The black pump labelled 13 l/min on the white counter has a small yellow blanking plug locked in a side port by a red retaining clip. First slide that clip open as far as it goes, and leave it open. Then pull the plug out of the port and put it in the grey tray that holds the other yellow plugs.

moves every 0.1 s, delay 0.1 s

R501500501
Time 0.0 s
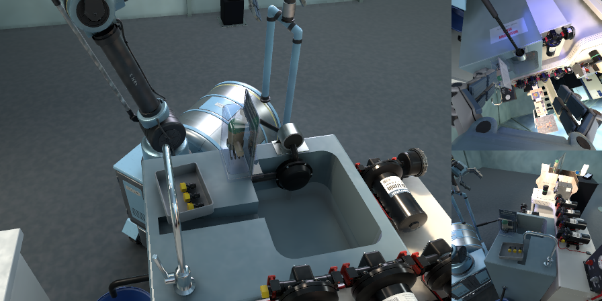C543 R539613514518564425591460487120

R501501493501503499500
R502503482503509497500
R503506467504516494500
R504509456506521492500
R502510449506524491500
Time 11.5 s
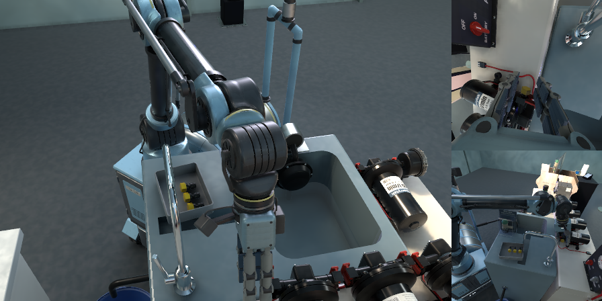C543 R515659335505595469486532594040

R501506499
hold
R501500501
R501499501500500500460
hold
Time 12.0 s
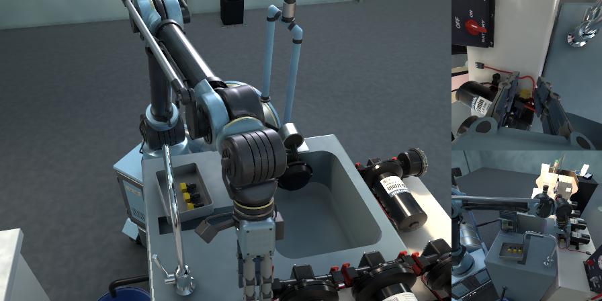C543 R515661334505595469486532594040

R501499501
hold
hold
hold
R500499501497500499500
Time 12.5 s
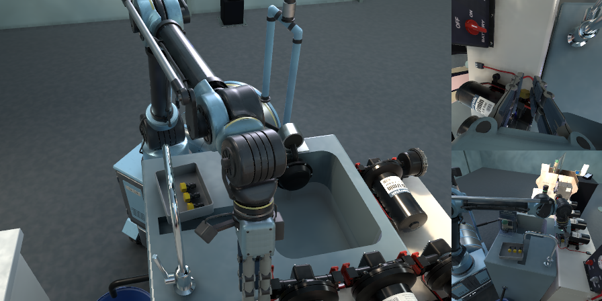C543 R515661334505595469486532594022

R499499501493500499500
R498500502489500499500
R497500503486500499500
R497500503486500498500
R497500502489500499500
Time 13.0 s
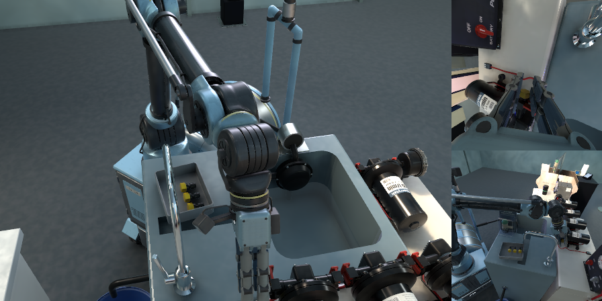C543 R514662334507590456487545589022

R498499501497500500500
R499498500506499501500
R499498500512499502500
R499498499514500502500
R499499499513501502500
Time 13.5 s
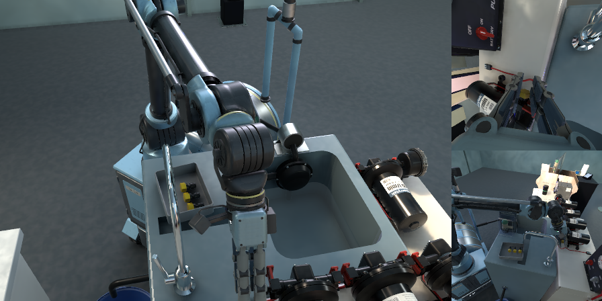C543 R513661334507589455487545588022

R499499499510500501500
R499499500
hold
hold
hold
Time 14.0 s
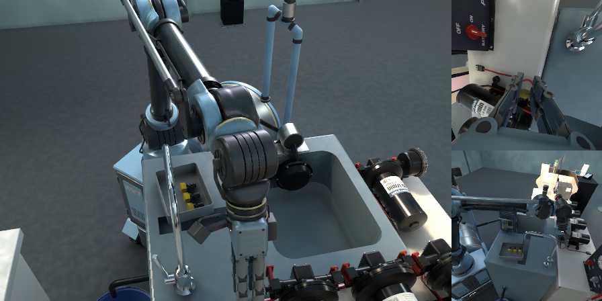C543 R512661334505595468486532594022

R496499501
R492499500
R489499499
R490498500
R493492504500496502500
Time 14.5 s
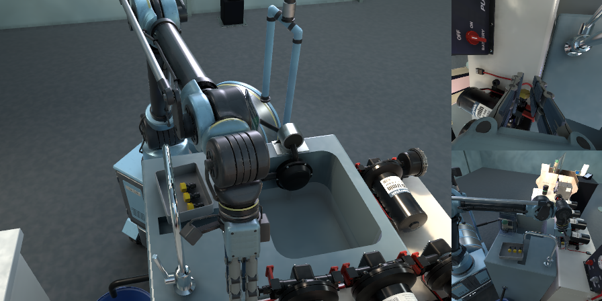C543 R508661333505595468486532594022

R497484509499491503500
R498475517497483505500
R498469525496477507500
R498469533496474508500
R498473538496473508500
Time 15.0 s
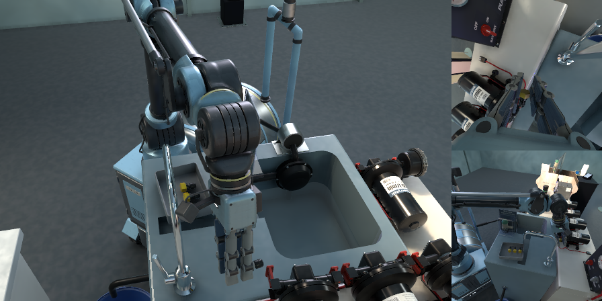C543 R506653339506594466464534587022

R498479541496473507500
R497484543497473507500
R496489544497473508500
R495493545497473508500
R494497545496474508500
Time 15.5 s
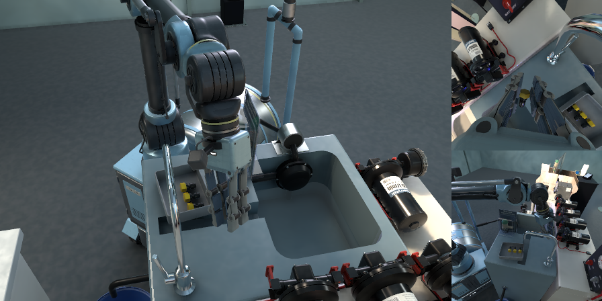C543 R504643360511592463424531557022

R493500545496474507500
R492503545497473508500
R490506544497473508500
R488508542497473508500
R486509541497473508500
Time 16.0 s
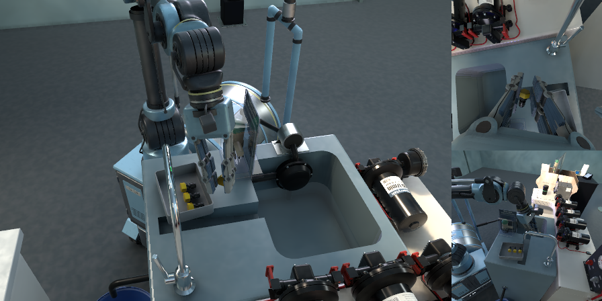C543 R498644384516591462403521508022

R484510539497473508500
R482512538497473508500
R479513535497473508500
R476514533496473508500
R473514529496473508500
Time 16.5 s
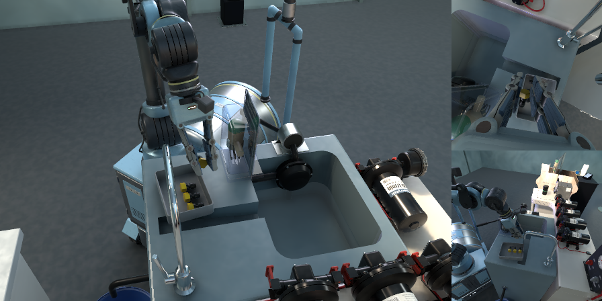C543 R488650403521591465408507460022

R471515526497474508500
R472513520497477507500
R475510514497480506500
R482507509498485505500
R489504505499491504500
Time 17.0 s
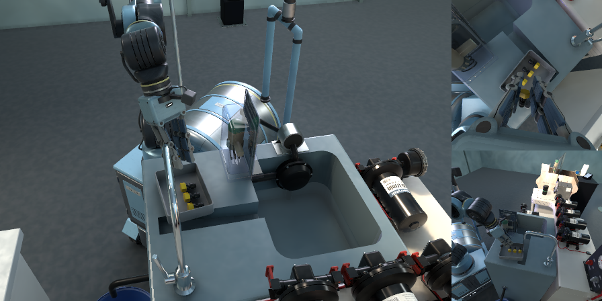C543 R475656412525591468430495429022

R495502503500496502500
hold
hold
hold
hold
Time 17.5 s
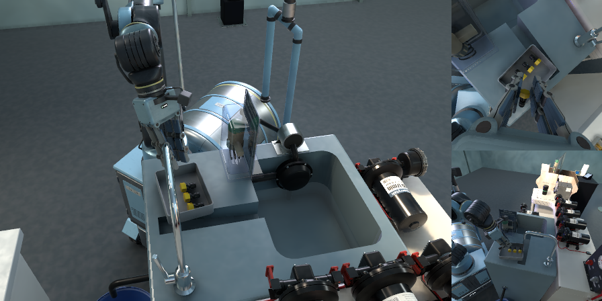C543 R471658414525592470436492423022

R502504500
R503511499
R505518499500499501500
R505522499
R504520500
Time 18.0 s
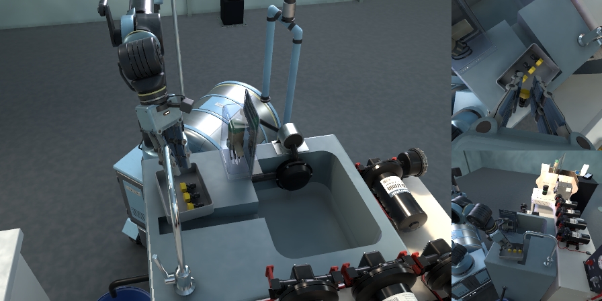C543 R473664413524592470437492423022

R502517500
R501514501
R501514501
R501511501
R501507501
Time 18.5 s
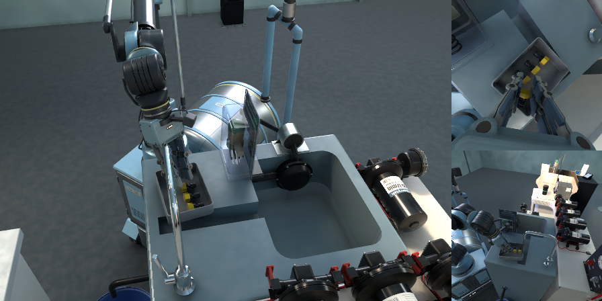C543 R473672413524592470437492423022

R501503501
hold
hold
hold
R501499501500500500510
